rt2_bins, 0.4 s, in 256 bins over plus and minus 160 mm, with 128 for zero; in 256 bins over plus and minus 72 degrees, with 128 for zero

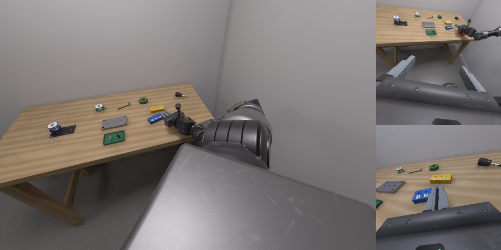R 477 -663 62, 85 -48 -22, -49 -87 0, 5. L 425 64 318, 26 -80 -55, -95 -31 1, 110. Camera 83 -76 626, 29 -67 -69, -92 -39 0

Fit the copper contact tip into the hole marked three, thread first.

0 163 127 120 128 128 128 255 128 128 128 128 128 128 0
